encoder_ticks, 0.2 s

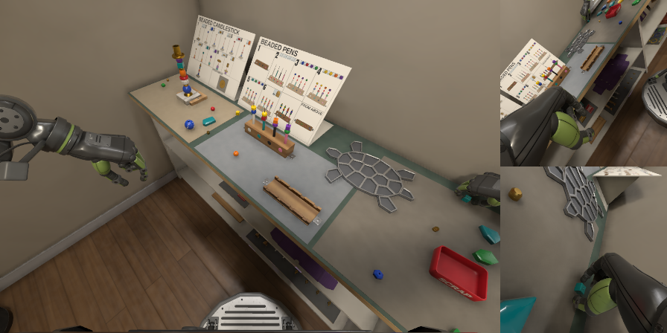R joints 69 78 -104 45 163 -45 -119, 431 -686 15, 27 -30 -92, 75 66 0, 15, tips 14 26 125, 15 68 126, 7 43 75, -10 40 66, -22 39 60. L joints 27 61 -7 116 96 -90 -33, 382 279 180, 0 0 -100, -35 94 0, 14, tips 15 -27 124, 15 -67 126, 6 -44 74, -10 -40 66, -22 -39 60. Torso joints 405. Base. Head 0 50. Camera 98 -1 568, 64 0 -77, 0 -100 0
2831,2941,861,2557,3905,1533,692,15,14,26,125,15,68,126,7,43,75,-10,40,66,-22,39,60,2358,2739,1966,3367,3142,1020,1672,14,15,-27,124,15,-67,126,6,-44,74,-10,-40,66,-22,-39,60,405,0,0,2048,2049,2618

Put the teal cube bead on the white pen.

2830,2940,861,2555,3906,1532,692,8,15,32,125,15,63,126,7,44,75,-10,40,66,-21,39,59,2358,2739,1966,3367,3142,1020,1672,13,15,-26,124,14,-67,126,6,-43,73,-10,-40,66,-21,-39,60,405,0,0,2048,2050,2618
